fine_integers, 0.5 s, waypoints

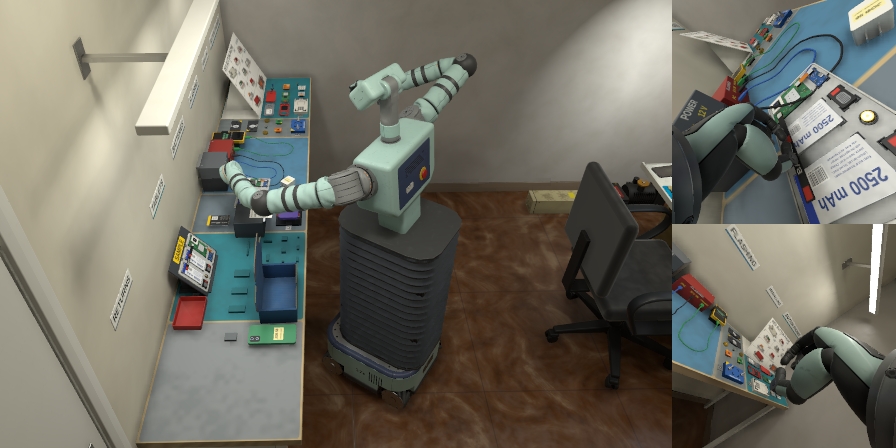R 429 -401 271, 56 -5 -83, 82 16 55, 0, tips 15 30 90, 15 49 92, 6 37 63. L 639 131 9, 0 -1 -100, -60 80 -1, 0, tips 15 -32 88, 16 -49 90, 6 -37 55. Base. Camera -689 1437 1450, 41 -62 -66, -84 -55 0
42930,-40071,27134,17073,19852,4700,43,1455,2991,9018,1512,4937,9188,556,3652,6256,63908,13112,948,-9854,29827,-99,0,1513,-3158,8814,1552,-4851,8982,557,-3659,5475,0,0,0

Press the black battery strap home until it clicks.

42825,-40085,27160,17066,19851,4698,0,1461,2989,9058,1586,4992,9133,554,3661,6275,64339,13439,3065,-9858,29816,-96,680,1409,-2599,9013,1433,-5418,9182,559,-3698,6245,7,-11,-1
